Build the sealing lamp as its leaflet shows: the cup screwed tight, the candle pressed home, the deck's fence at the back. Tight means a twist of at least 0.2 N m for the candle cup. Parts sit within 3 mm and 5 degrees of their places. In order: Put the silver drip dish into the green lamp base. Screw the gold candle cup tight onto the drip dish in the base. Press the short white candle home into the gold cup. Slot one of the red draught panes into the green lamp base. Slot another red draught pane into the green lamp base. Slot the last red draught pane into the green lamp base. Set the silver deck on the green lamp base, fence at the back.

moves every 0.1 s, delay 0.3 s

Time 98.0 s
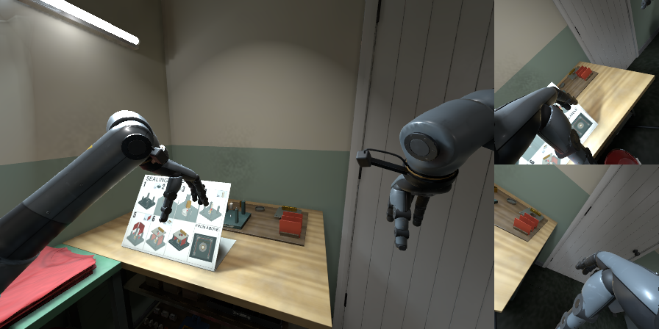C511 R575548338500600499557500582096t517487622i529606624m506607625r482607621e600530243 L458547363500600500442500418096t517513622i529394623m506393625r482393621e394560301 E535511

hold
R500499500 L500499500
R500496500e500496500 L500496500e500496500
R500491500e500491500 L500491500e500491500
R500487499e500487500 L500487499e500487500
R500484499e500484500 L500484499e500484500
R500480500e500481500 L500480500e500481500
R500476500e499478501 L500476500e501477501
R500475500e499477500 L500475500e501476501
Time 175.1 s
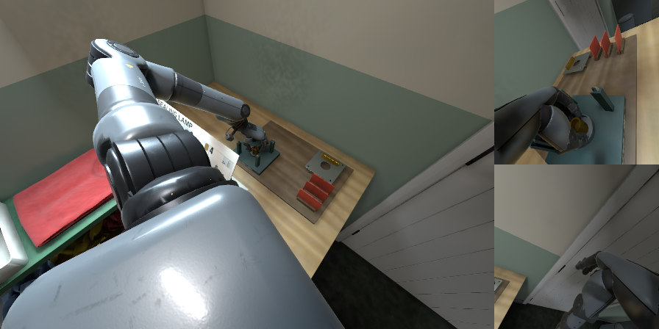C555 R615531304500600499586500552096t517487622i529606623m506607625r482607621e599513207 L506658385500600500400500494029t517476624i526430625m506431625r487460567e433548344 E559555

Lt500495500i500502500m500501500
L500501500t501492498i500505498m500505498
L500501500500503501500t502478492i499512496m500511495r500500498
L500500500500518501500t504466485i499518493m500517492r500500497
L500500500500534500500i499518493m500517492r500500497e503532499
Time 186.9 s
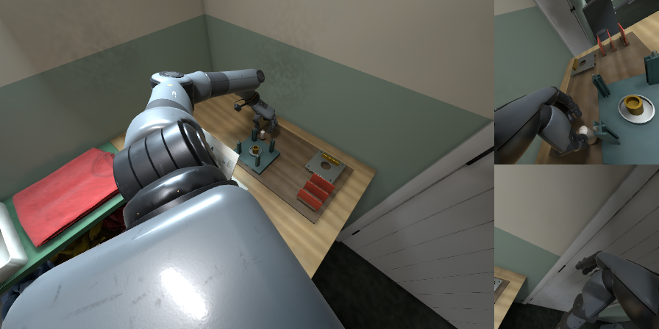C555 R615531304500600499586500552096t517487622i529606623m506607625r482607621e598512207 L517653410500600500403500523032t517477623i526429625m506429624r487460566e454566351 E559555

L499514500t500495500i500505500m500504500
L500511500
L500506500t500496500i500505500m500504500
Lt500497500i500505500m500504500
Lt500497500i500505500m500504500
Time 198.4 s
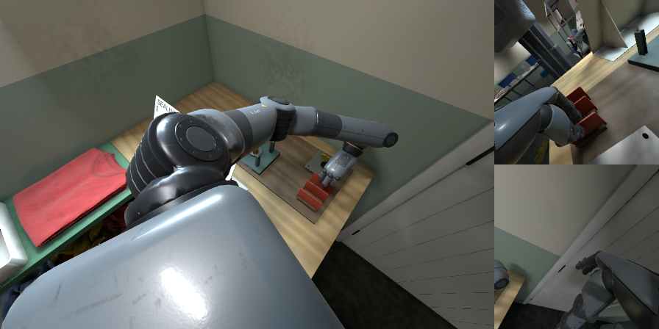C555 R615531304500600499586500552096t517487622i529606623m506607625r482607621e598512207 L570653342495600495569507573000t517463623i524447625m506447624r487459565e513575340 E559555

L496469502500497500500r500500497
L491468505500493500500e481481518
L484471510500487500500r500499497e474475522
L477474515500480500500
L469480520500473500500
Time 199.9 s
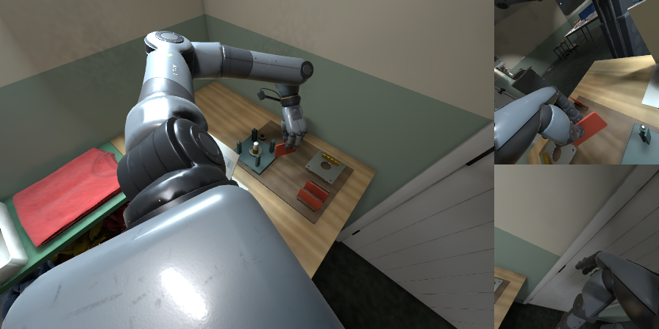C555 R615531304500600499586501552096t517487622i529606623m506607625r482607621e599512207 L532628367501600496460504592000t517462623i524448624m506447624r486458557e455546354 E559555

L488505508500489500500
L494504504500495500500
hold
hold
hold
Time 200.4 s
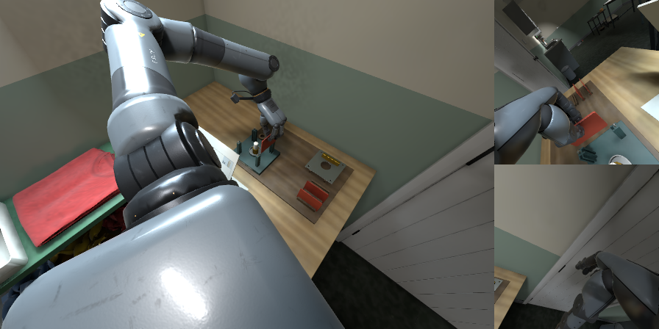C555 R615531304500600500586500552096t517487622i529606623m506607625r482607621e599512207 L519628376503600497427504568000t517462623i524448624m506447624r486458557e445534350 E559555

L497502499501499500500
L495504498
L496503498501499500500
hold
hold
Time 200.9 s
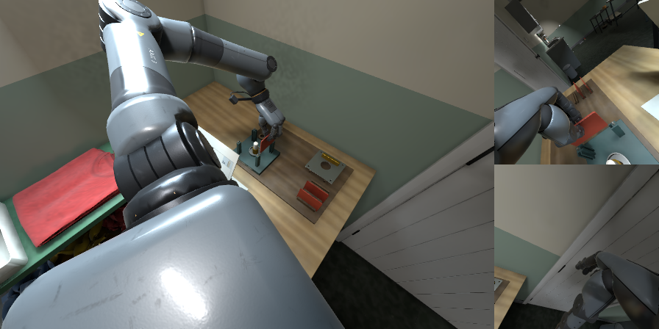C555 R615531304500600499586500552096t517487622i529606623m506607625r482607621e598512207 L518629376503600497425504566000t517462623i524448624m506447624r486458557e445533349 E559555

hold
L500500500
L499501500
L499503499
L500505499
L501504500
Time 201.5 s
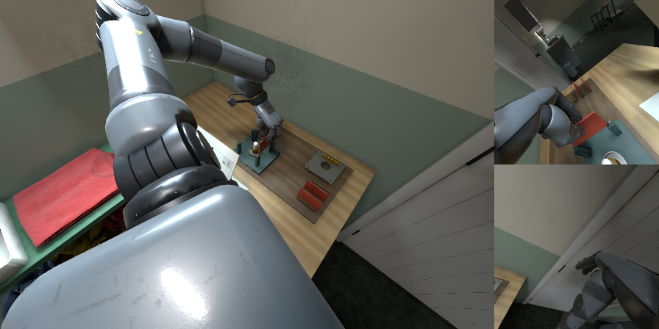C555 R615531304500600499586500552096t517487622i529606623m506607625r482607621e598512207 L517630376503600498425503566000t517462623i524448624m506447624r486458557e444532349 E559555

L501502502
L501501501
L501501501
L500502500m500504498r500499499
L499503499
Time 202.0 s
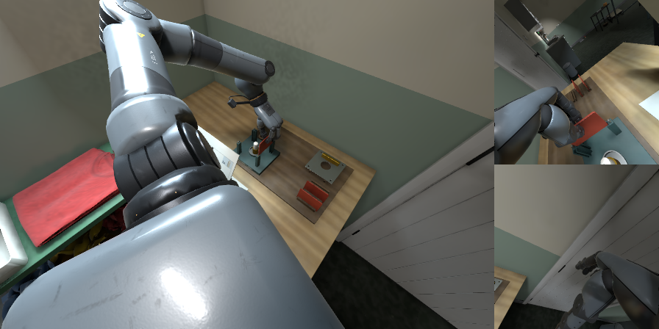C555 R615531304500600499586500552096t517487622i529606623m506607625r482607621e598512207 L517632376503600498425503566000t517462623i524448624m506447624r486458557e445534349 E559555

hold
hold
hold
L500509499
L500520499
L500526500
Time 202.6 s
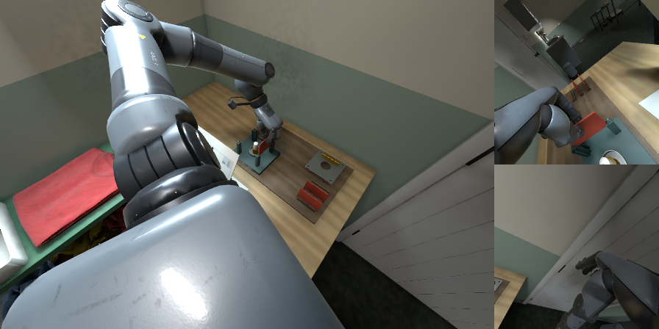C555 R615531304500600499586500552096t517487622i529606623m506607625r482607621e599512207 L517633376503600498425503566000t517462623i524448624m506447624r486457556e445535350 E559555

L500527501
L500524500
L500518500
L500510500500500500500
hold
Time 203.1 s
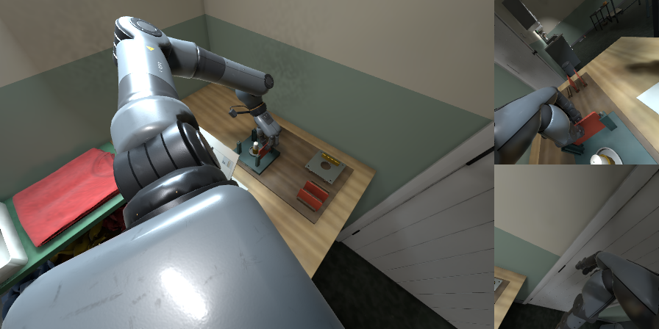C555 R615531304500600499586500552096t517487622i529606623m506607625r482607621e599512207 L517645376502600498425503566000t517462623i524448624m506447624r486457556e446545351 E559555

hold
hold
L500500500t502491497i500506498m500502499
Lt501497499i500502499m500501500
Lt500501500i500499500m500499500
Lt500501500i500499500m500499500
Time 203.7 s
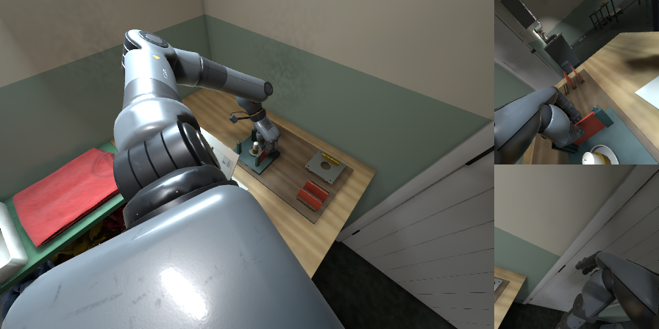C555 R615531304500600499586500552096t517487622i529606623m506607625r482607621e599512207 L517649376503600498425503566000t517463623i524447624m506447624r486457556e447547352 E559555

Lt500502500i500498500m500498500
Lt500502500i500498500m500497500
Lt500505500i501493500m500493500r500501502
Li501493500r500502505
Lt500502500r500503506
L500497500i500497500m500498500r500502506
L500487500r500501505
L500476499500501500500r500500504
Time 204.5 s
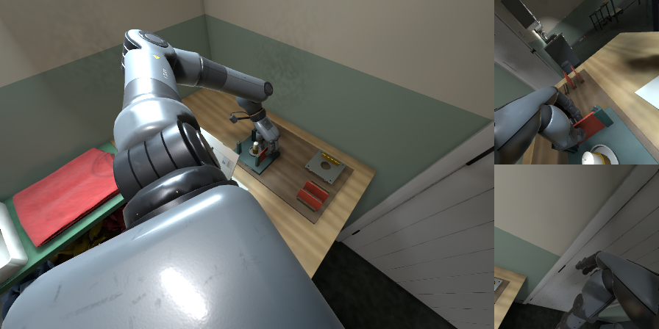C555 R615531304500600499586500552096t517487622i529606623m506607625r482607621e599512207 L517649376503600498425503566013t516469623i525440624m506439624r487458560e447547352 E559555

L503471496500504500500
L507472492500507500500t500503500i500498500m500498500
L513477488500513500500e507493503
L519484482499520500500
L526494476499527500500
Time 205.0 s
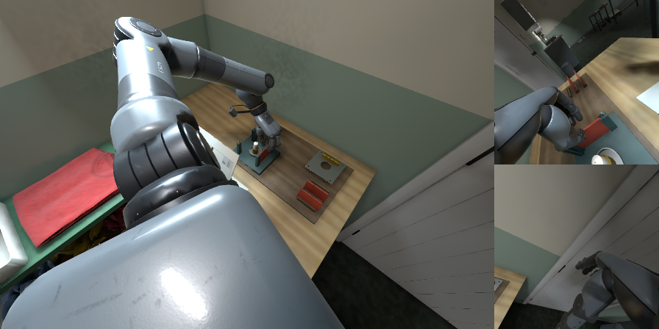C555 R615531304500600499586500552096t517487622i529606623m506607625r482607621e599512207 L517640375503600498427503568014t516468623i525438624m506438624r487460566e446541351 E559555

L531503471499532501500
L535507468499535500500
L537509466499537500500
L537510465500538500500
L537510465500538500500e553530500
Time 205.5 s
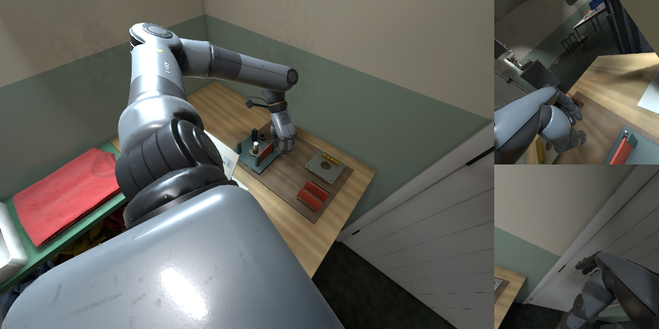C555 R615531304500600499586500552096t517487622i529606623m506607625r482607621e599512207 L531634362501600496468504594019t516471623i525436624m506436624r487460566e457551355 E559555

L536511465499537501500e557524496
L535511467499535501500
L530512472500530500500
L523512478500524500500
L515511484500517500500
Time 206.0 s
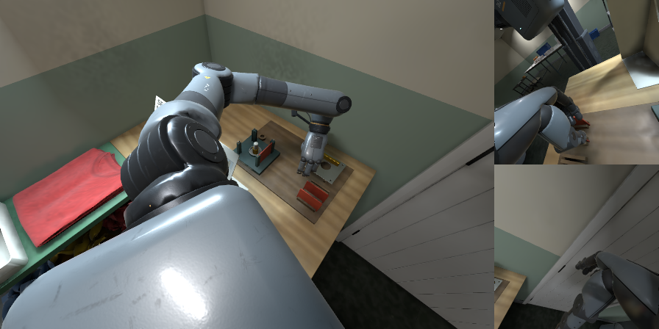C555 R615531304500600499586500552096t517487622i529606623m506607625r482607621e598512207 L551640343497600494538506592019t516471623i525436624m506436624r487460566e486567354 E559555

L510510490500511500500
L505506495
hold
L499500500500500499500
hold
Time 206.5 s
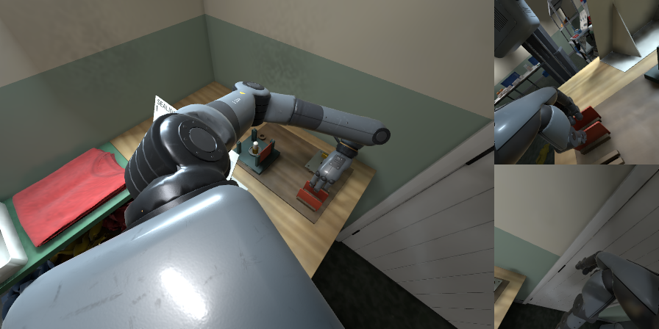C555 R615531304500600499586500552096t517487622i529606623m506607625r482607621e598512207 L561645334495600495568507573019t516471623i525436624m506436624r487460566e500572348 E559555

hold
L502504500
L504508500500501500500
L503511500
L502512500t500497500i500501500m500502500
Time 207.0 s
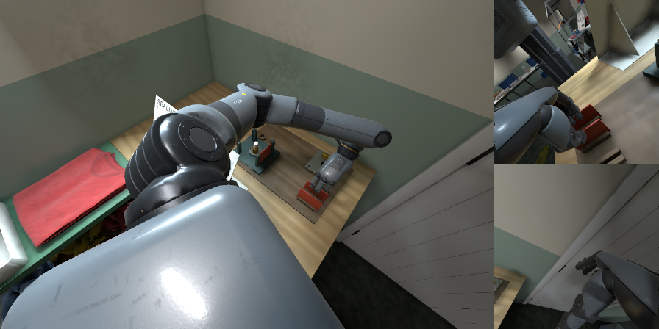C555 R615531304500600499586500552096t517487622i529606623m506607625r482607621e599512207 L561646334496600495568507573019t516471623i525436624m506436624r487460566e500572348 E559555

L501512500t500495500i500504500m500504500
L500509500
L500505500501500500500t500496500i500504500m500504500
Lt500496500i500504500m500504500
Li500504500m500504500
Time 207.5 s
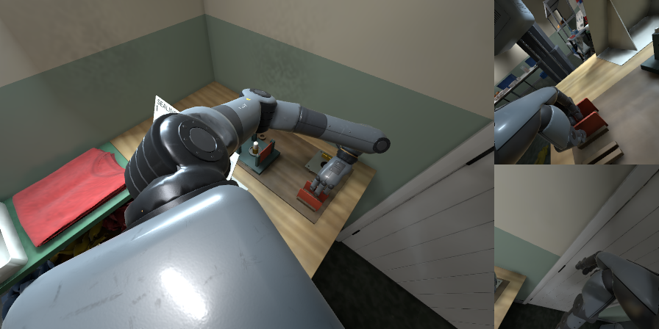C555 R615531304500600499586500552096t517487622i529606623m506607625r482607621e598512207 L562651334495600495569507572015t516469623i525437624m506438624r487460566e502575346 E559555

Lt500496500i500504500m500504500
Lt500496500i500504500m500504500
Lt500496500i500504500m500504500
Lt501500500i500502500m500499500
Lt501495498i500501499m500502499r500500499
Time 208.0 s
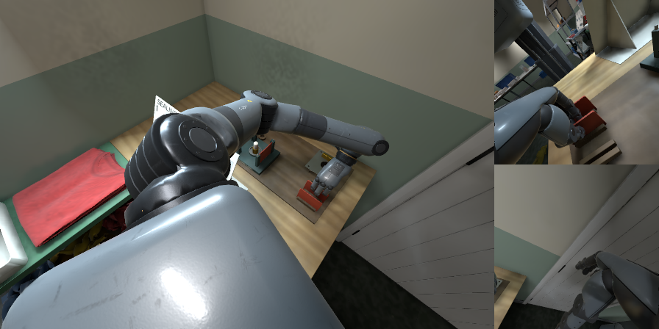C555 R615531304500600499586500552096t517487622i529606623m506607625r482607621e598512207 L562653334495600496569506572003t517463623i524443624m506444624r487460566e503575346 E559555

L500498500t501490496i500503498m500504497r500500497
L500487500t501487495i500505498m500506497
L499474500r500500497
L496468504i500506498r500500497e491484510
L492467509t501490497r500500497e489481511
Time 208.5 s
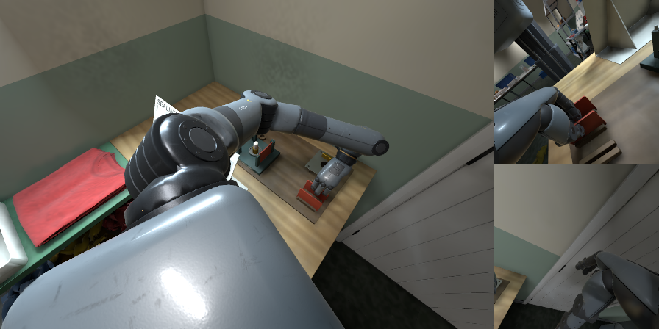C555 R615531304500600499586500552096t517487622i529606623m506607625r482607621e598512207 L562652334495600496569506572000t517461623i524445624m506445624r487460565e503575346 E559555

L487470517r500500497
L481474525r500500497
L474481533500499500500
L470486539501499500500e475477511
L467489542501500500500r500499499e477474510
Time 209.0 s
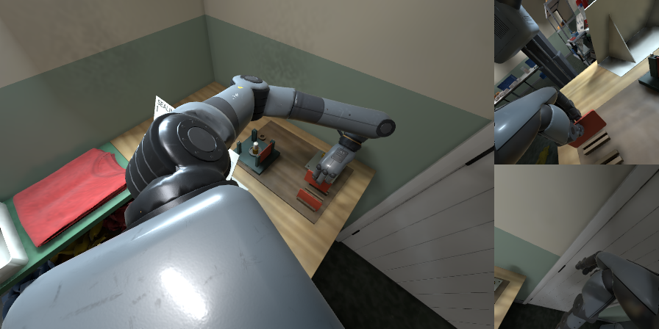C555 R615531304500600500586500552096t517487622i529606623m506607625r482607621e599513207 L558636340496600496569506572000t517460623i524445624m506446624r487460560e494566353 E559555

L466490545
L465491545501499500500
L465491545r500499499
L466490544501500500500
L466491543501500500500
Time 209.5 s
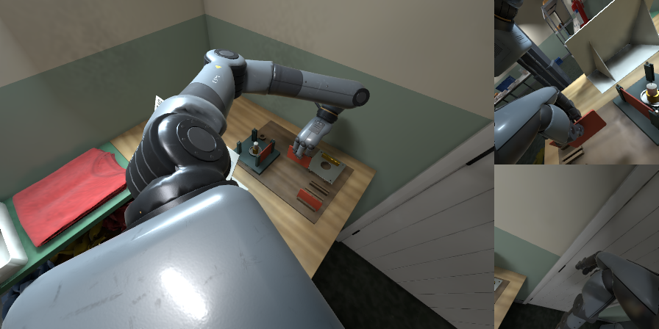C555 R615531304500600500586500552096t517487622i529606623m506607625r482607621e599512207 L541628362497600497568504573000t517460623i524445624m506446624r487459558e480555357 E559555

L468494541
L471498537501499499500e492494500
L477503530e497496500
L483506523502500500500
L490511513
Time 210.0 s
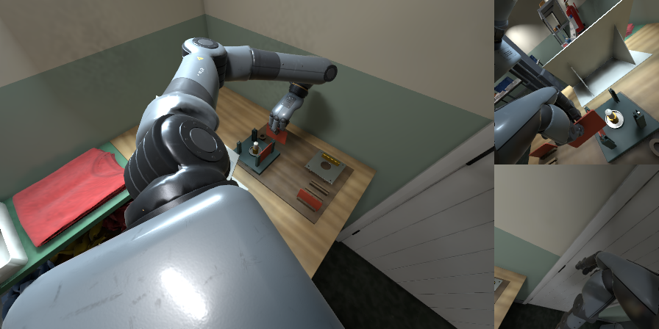C555 R615531304500600500586500552096t517487622i529606623m506607625r482607621e599512207 L522624386498600498567503574000t517460623i524445624m506446624r487458557e473551357 E559555

L495512506
L498507502
L500502500
hold
hold
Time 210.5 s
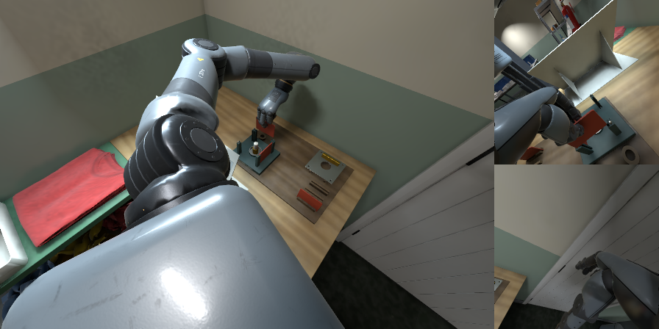C555 R615531304500600499586500552096t517487622i529606623m506607625r482607621e599512207 L516629395498600499567502574000t517460623i524445624m506446624r487458557e473553357 E559555

L501502499497502502500
L501504499495504504500
L501503500496503504500
hold
hold
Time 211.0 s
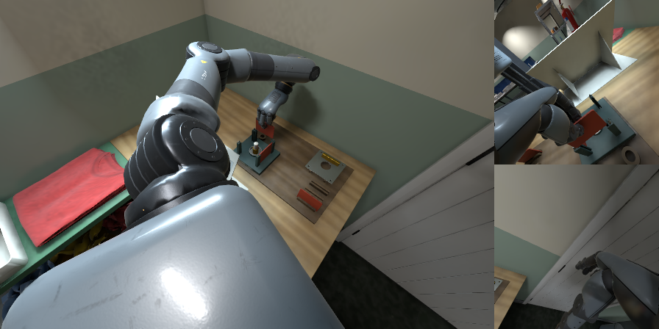C555 R615531304500600500586500552096t517487622i529606623m506607625r482607621e599512207 L516630395495600496569506572000t517460623i524445624m506446624r487458557e477555357 E559555

hold
hold
hold
L499500500
L498501501501500499500
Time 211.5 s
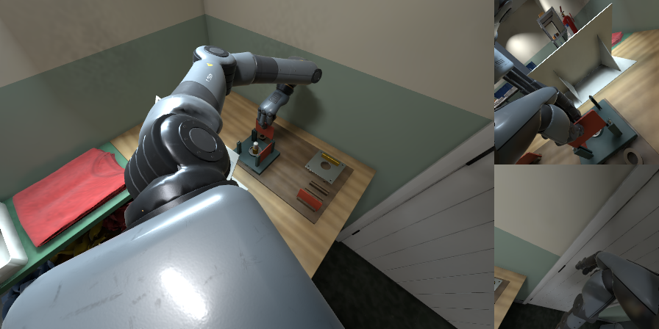C555 R615531304500600500586500552096t517487622i529606623m506607625r482607621e599512207 L516630395493600494570509571000t517460623i524445624m506446624r487458557e478556357 E559555

L499503501
L499504500
L500504499
L502502499
L502502498
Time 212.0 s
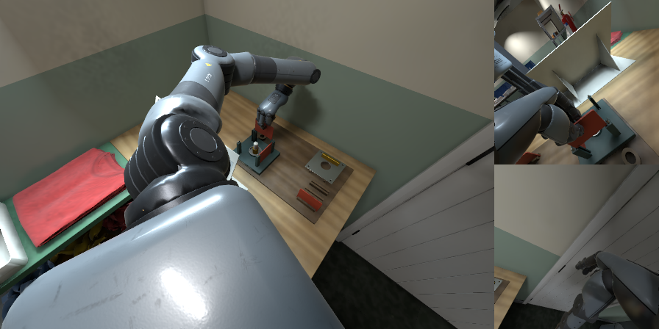C555 R615531304500600499586500552096t517487622i529606623m506607625r482607621e599512207 L515632395494600495570507571000t517460623i524445624m506446624r487458557e478556357 E559555

hold
L499502500
L499503501
hold
hold
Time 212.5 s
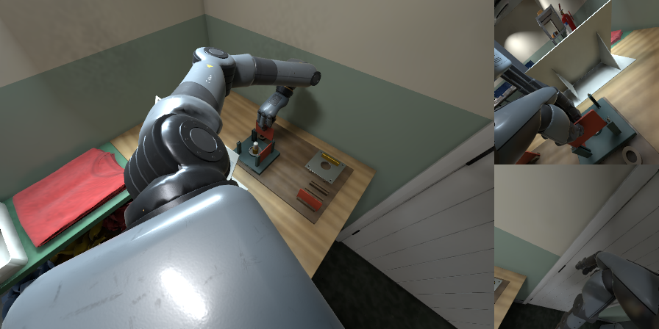C555 R615531304500600499586500552096t517487622i529606623m506607625r482607621e599512207 L516633395494600495570507571000t516460623i524445624m506446624r487458557e478556357 E559555

hold
L499509500
L499519500
L500526500i499507497m500504498r500499500
L501527500
L500524500
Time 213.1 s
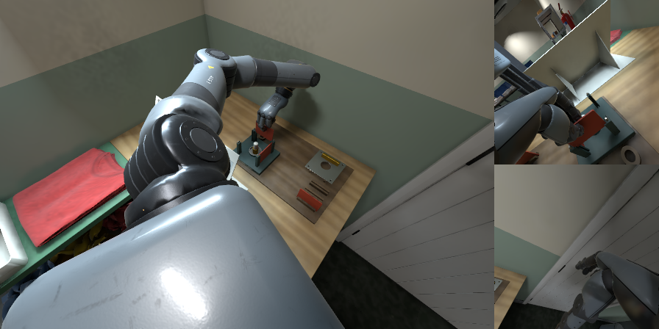C555 R615531304500600499586500552096t517487622i529606623m506607625r482607621e599512207 L515635395494600495570507571000t516460623i524445624m506446624r487458557e479558357 E559555

L500519500
L500510499
L500503499
hold
hold
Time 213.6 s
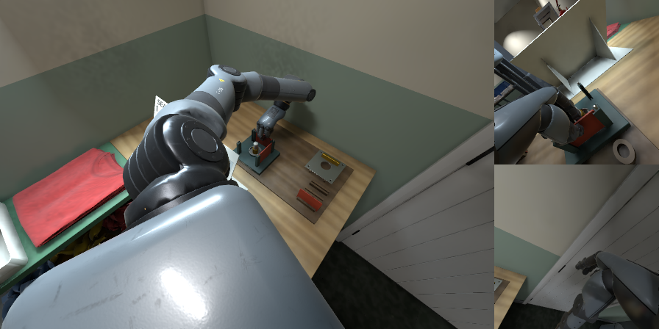C555 R615531304500600499586500552096t517487622i529606623m506607625r482607621e598512207 L515649395494600495570508571000t516460623i524445624m506446624r486457557e485566354 E559555

L500500500t501492497i500505498m500503499
L500499500t500497499i500502499m500501499
Lt500501500i500499500m500499500
Lt500501500i500499500m500499500
Lt500502500i500498500m500498500
Lt500502500i500498500m500498500
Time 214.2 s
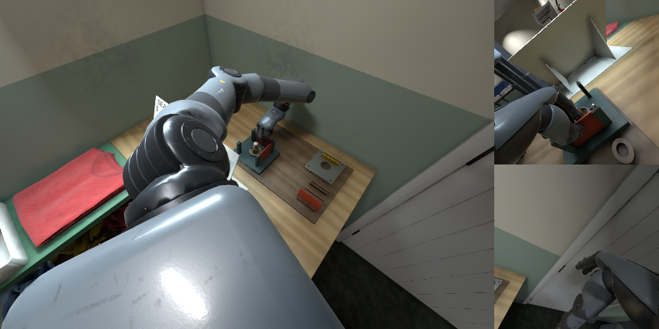C555 R615531304500600499586500552096t517487622i529606623m506607625r482607621e599512207 L516649395494600495570507571002t516462623i524444624m506444624r486457557e484565354 E559555

Lt500506500i500495500m500495500r500501501
Lm500495500r500501505
Li500496500r500502506
L500498500r500502506
L500487499r500501505
L502476497
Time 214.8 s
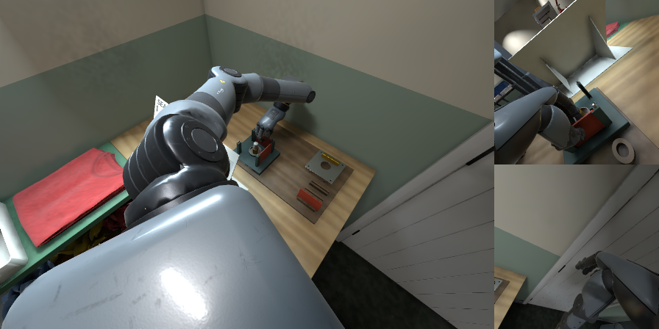C555 R615531304500600499586500552096t517487622i529606623m506607625r482607621e599512207 L516649395494600495570507571013t516468623i525439624m506439624r487459561e484565354 E559555

L505473490m500499500r500500502
L509476482t501503500i500498500m500497500e488483505
L515483472e490486503
L521490463e495492502
L525499455
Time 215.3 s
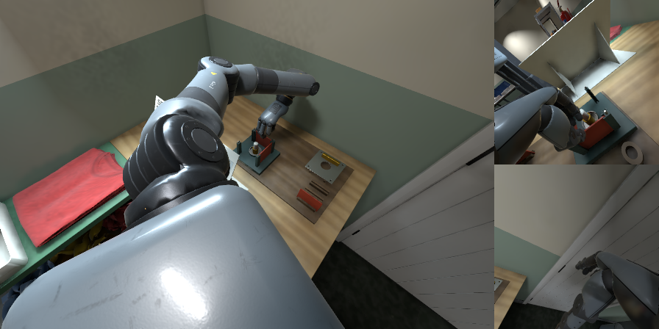C555 R615531304500600499586500552096t517487622i529606623m506607625r482607621e599512207 L518638391494600496570507571015t516469623i525437624m506437624r487460566e478558356 E559555

L528504450499499500500
L528506448
L529506448
L529506448
L529506448499499499500e516509497
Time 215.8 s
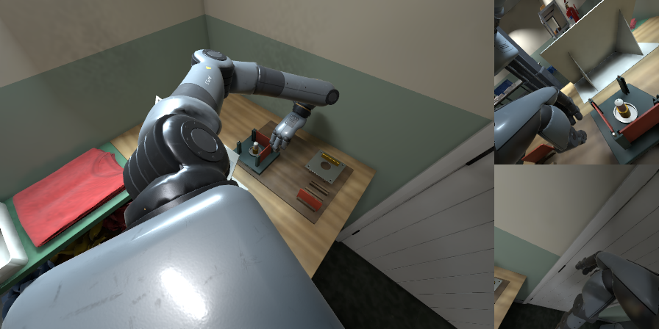C555 R615531304500600499586501552096t517487622i529606623m506607625r482607621e599512207 L531637366494600496569507572019t517471623i525436624m506435624r487460566e478558356 E559555

L528507448e519509496
L527507450
L524508457
L519510466
L513511475
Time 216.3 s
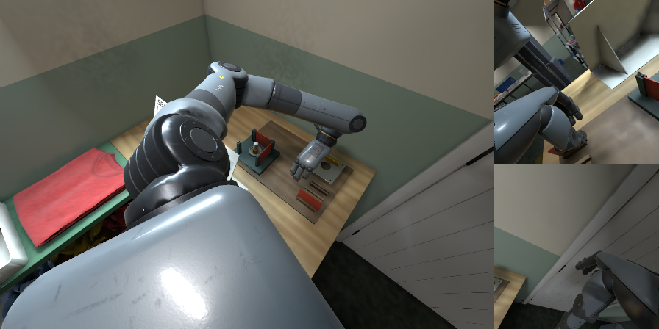C555 R615531304500600499586500552096t517487622i529606623m506607625r482607621e599512207 L547641338495600495569507572019t517471623i525436624m506435624r487460566e487565354 E559555

L508510484
L504506493
hold
hold
L500504500
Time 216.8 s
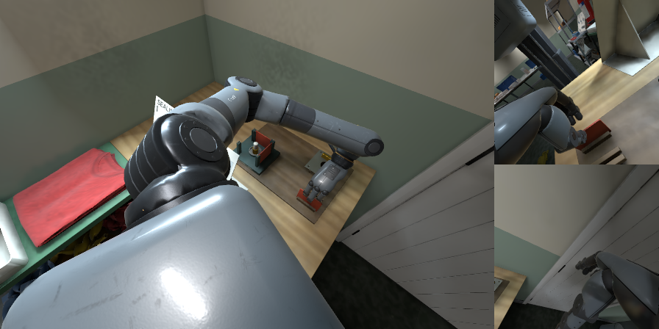C555 R615531304500600499586500552096t517487622i529606623m506607625r482607621e598512207 L554646325495600495569507572019t517471623i525436624m506435624r487460566e494570351 E559555

L501508500
L501512500
L501513500t500498500i500501500m500502500
L500512500t500496500i500503500m500504500
L500509500i500503500
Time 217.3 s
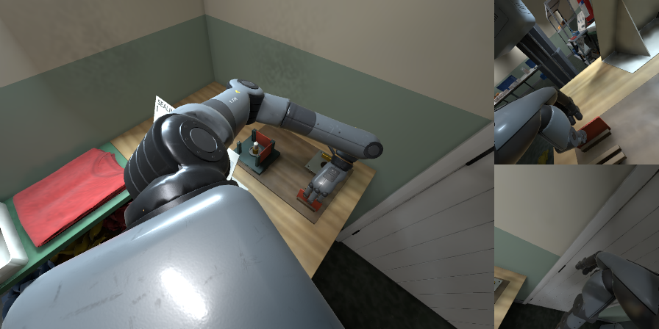C555 R615531304500600499586500552096t517487622i529606623m506607625r482607621e599512207 L554649326495600495569507572019t517471623i525436624m506435624r487460566e495572350 E559555

L500505500t500497500i500504500m500504500
Lt500497500i500504500m500504500
Lt500497500i500504500m500504500
Lt500497500i500504500m500504500
L500500500t500497500i500504500m500504500
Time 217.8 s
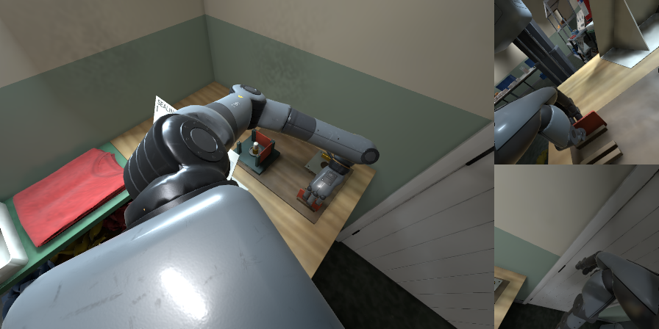C555 R615531304500600499586500552096t517487622i529606623m506607625r482607621e599512207 L554653325495600495569507572010t517467623i525440624m506441624r487460566e496574349 E559555

Lt499497500i500504500m500504500
Lt499497500i500504500m500504500
Lt500499500i500500499m500501500
L500498500t501494498i500502499m500502499r500500499
L500487500t502489496i500504498m500504497r500500497
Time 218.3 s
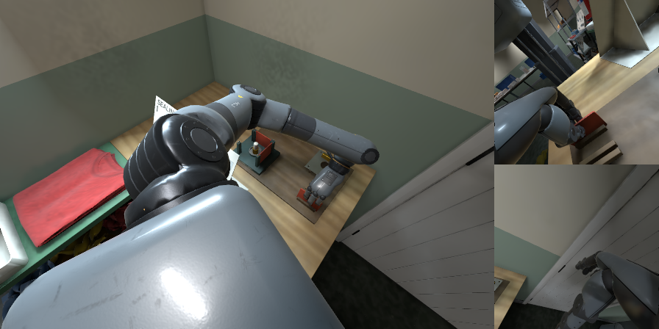C555 R615531304500600499586500552096t517487622i529606623m506607625r482607621e599512207 L554653325495600495569507572001t517463624i524446625m506446625r487460566e496574349 E559555

L500474500t502488496m500505497e495484508
L499465501i500506498m500506497r500500497
L498461502500498500500r500500497
L494462507500495500500r500500497
L488467514500491500500t501489496r500500497
